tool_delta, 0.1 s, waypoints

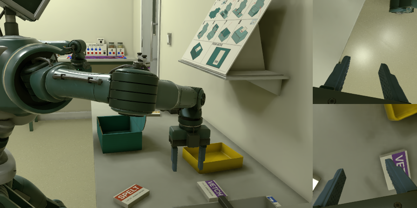R 101 397 790, -1 100 0, 98 1 18, 69. L -354 301 1341, 0 100 0, -90 0 -44, 50. Base. Camera 464, 1 26 97, 100 -2 0

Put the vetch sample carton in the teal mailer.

R483538510499500499508 L500500500 B499500499
